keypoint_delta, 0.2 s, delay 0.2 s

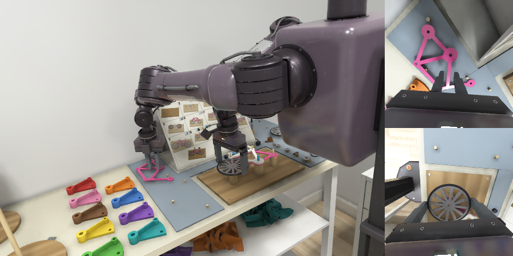R 69 487 838, 0 100 0, -62 0 79, 107. L -220 530 972, 0 100 0, 97 0 -23, 24. Base. Camera 1376, -5 37 93, 99 13 0

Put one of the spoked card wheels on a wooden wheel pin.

R500507501495501507506501492 L500500500 B500500500
